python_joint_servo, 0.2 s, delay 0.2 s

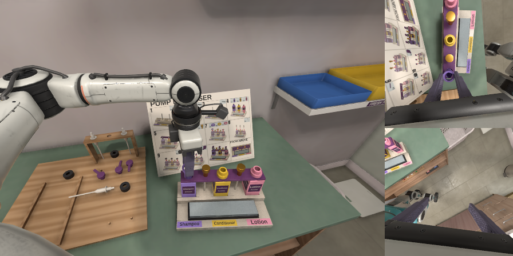R joints 16 116 11 111 -55 104 -155, 297 -412 387, 0 0 -100, 0 -100 0, 128. L joints 92 46 -90 109 91 -91 11, 435 193 171, 0 0 -100, -79 -62 0, 34. Torso joints 394. Base. Head 26 38. Camera 147 38 575, 71 34 -62, 44 -90 0
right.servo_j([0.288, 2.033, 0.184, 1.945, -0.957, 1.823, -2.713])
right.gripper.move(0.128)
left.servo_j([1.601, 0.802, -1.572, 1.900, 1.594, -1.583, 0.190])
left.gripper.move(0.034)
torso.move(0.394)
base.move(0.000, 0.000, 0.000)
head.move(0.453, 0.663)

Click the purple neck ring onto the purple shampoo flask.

left.servo_j([1.593, 0.803, -1.576, 1.901, 1.585, -1.577, 0.189])
left.gripper.move(0.021)
